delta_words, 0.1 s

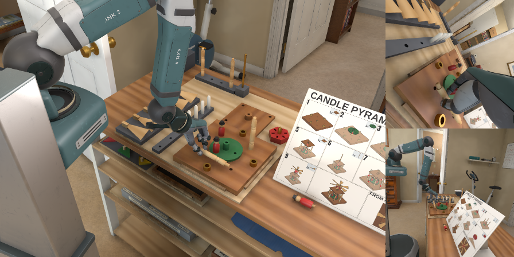R 26 770 847, 28 94 -19, 59 -1 81, 4, tips 15 33 124, 16 60 126, 7 44 65. Base. Camera 843, 0 63 78, 100 1 0

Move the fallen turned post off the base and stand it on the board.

R up 3 tipaway 0 close 4t501505499i501495498m500500500 B500500500
